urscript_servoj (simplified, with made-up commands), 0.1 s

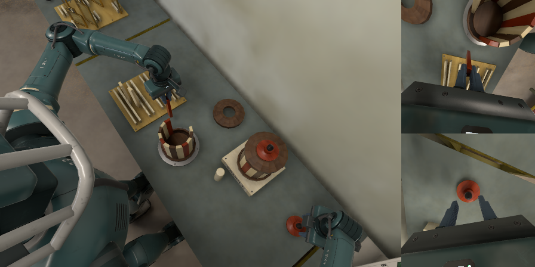R joints 95 46 -124 65 -72 65 -109, 548 -392 74, 0 0 -100, -84 -54 0, 47. L joints 78 56 -77 115 -95 96 -32, 410 235 177, 0 0 -100, -100 0 0, 9. Torso joints 340. Base. Camera 256 -169 871, 24 30 -93, 81 -58 2
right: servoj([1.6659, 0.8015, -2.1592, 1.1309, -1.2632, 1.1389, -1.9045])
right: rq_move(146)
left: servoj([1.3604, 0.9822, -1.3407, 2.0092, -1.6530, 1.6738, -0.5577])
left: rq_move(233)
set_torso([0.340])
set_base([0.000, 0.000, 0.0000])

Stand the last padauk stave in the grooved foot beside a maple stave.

left: servoj([1.3686, 0.8188, -1.3494, 1.9415, -1.6737, 1.6889, -0.4665])
left: rq_move(254)
